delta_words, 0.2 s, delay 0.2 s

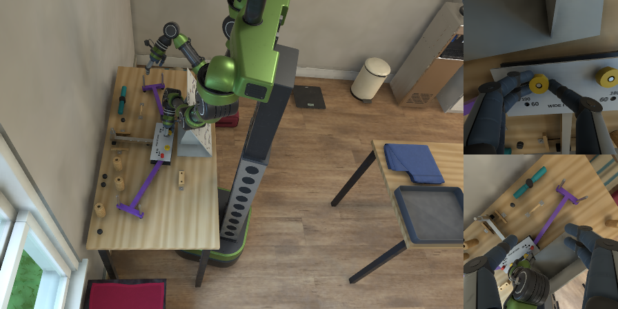R -210 1283 1411, -22 96 16, 52 -2 85, 71, tips 0 -45 146, 12 44 147, -12 43 147. L -115 1584 1236, 2 100 1, -20 2 -98, 19, tips 0 17 144, 12 -19 146, -12 -18 146. Base. Camera 2446, 12 81 58, 99 -15 0

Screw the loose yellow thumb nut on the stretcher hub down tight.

R right 0 open 1t500500500i500501500m500500500 L up 2 away 2 ccw 6 tipleft 1 open 3t500503500i500498500m500498500 B500500500
